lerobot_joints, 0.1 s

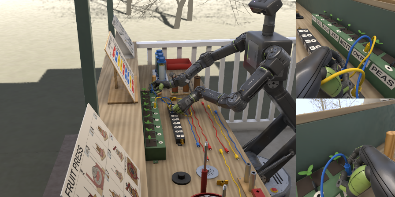R joints 58 22 -80 69 -10 -62 147, 705 -149 80, 73 27 -63, 52 -82 24, 7, tips 22 33 103, 18 65 107, 6 45 63, -11 43 56, -22 42 50. L joints 44 12 -74 80 -21 -87 154, 601 65 45, 77 -21 -60, -35 -93 -12, 0, tips 18 -37 105, 19 -58 108, 7 -45 63, -10 -43 56, -22 -42 51. Torso joints 402. Base. Camera 814 1810 886, -4 -92 -40, -100 5 -2
{"right_j1.pos": 57.8, "right_j2.pos": 22.3, "right_j3.pos": -80.3, "right_j4.pos": 69.3, "right_j5.pos": -10.3, "right_j6.pos": -62.1, "right_j7.pos": 146.5, "right_grip.pos": 7, "right_thumb_x.pos": 22.4, "right_thumb_y.pos": 33.2, "right_thumb_z.pos": 103.0, "right_index_x.pos": 17.6, "right_index_y.pos": 65.1, "right_index_z.pos": 106.9, "right_middle_x.pos": 6.3, "right_middle_y.pos": 45.3, "right_middle_z.pos": 62.7, "right_ring_x.pos": -10.6, "right_ring_y.pos": 42.8, "right_ring_z.pos": 55.9, "right_little_x.pos": -22.0, "right_little_y.pos": 42.2, "right_little_z.pos": 50.4, "left_j1.pos": 43.6, "left_j2.pos": 12.2, "left_j3.pos": -74.3, "left_j4.pos": 80.1, "left_j5.pos": -21.5, "left_j6.pos": -86.7, "left_j7.pos": 154.1, "left_grip.pos": 0, "left_thumb_x.pos": 17.8, "left_thumb_y.pos": -36.5, "left_thumb_z.pos": 104.9, "left_index_x.pos": 18.8, "left_index_y.pos": -58.3, "left_index_z.pos": 108.0, "left_middle_x.pos": 6.7, "left_middle_y.pos": -45.2, "left_middle_z.pos": 63.2, "left_ring_x.pos": -9.8, "left_ring_y.pos": -43.0, "left_ring_z.pos": 56.3, "left_little_x.pos": -21.8, "left_little_y.pos": -41.6, "left_little_z.pos": 51.0, "t1.pos": 402.3, "forward.pos": 0.0, "left.pos": 0.0, "turn_left.pos": 0.0}

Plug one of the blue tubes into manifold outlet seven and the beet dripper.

{"right_j1.pos": 57.7, "right_j2.pos": 22.3, "right_j3.pos": -80.3, "right_j4.pos": 69.5, "right_j5.pos": -10.4, "right_j6.pos": -62.1, "right_j7.pos": 146.6, "right_grip.pos": 8, "right_thumb_x.pos": 20.4, "right_thumb_y.pos": 31.2, "right_thumb_z.pos": 105.0, "right_index_x.pos": 17.6, "right_index_y.pos": 64.9, "right_index_z.pos": 107.2, "right_middle_x.pos": 6.3, "right_middle_y.pos": 44.3, "right_middle_z.pos": 67.7, "right_ring_x.pos": -9.7, "right_ring_y.pos": 40.8, "right_ring_z.pos": 58.9, "right_little_x.pos": -22.0, "right_little_y.pos": 40.2, "right_little_z.pos": 54.4, "left_j1.pos": 43.5, "left_j2.pos": 12.2, "left_j3.pos": -74.3, "left_j4.pos": 80.0, "left_j5.pos": -21.5, "left_j6.pos": -86.6, "left_j7.pos": 154.1, "left_grip.pos": 4, "left_thumb_x.pos": 17.8, "left_thumb_y.pos": -29.5, "left_thumb_z.pos": 106.9, "left_index_x.pos": 17.8, "left_index_y.pos": -65.3, "left_index_z.pos": 107.1, "left_middle_x.pos": 5.7, "left_middle_y.pos": -45.2, "left_middle_z.pos": 71.2, "left_ring_x.pos": -9.8, "left_ring_y.pos": -41.0, "left_ring_z.pos": 64.3, "left_little_x.pos": -20.8, "left_little_y.pos": -38.6, "left_little_z.pos": 57.0, "t1.pos": 402.2, "forward.pos": 0.0, "left.pos": 0.1, "turn_left.pos": 0.0}
